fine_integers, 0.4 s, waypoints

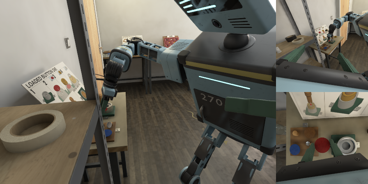R 449 -423 80, 38 -13 -91, -34 -94 0, 49. L 406 145 314, 20 -97 -16, -90 -12 -42, 110. Base. Camera 682 225 449, -53 -75 -40, -80 59 -5
44938,-42343,7968,29636,-5202,6257,4886,40593,14486,31376,12660,-15959,15436,11000,0,0,0

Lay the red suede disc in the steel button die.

41501,-45096,8211,29395,-5852,6109,4479,40632,14499,31383,12665,-15965,15438,11000,3,-8,-1
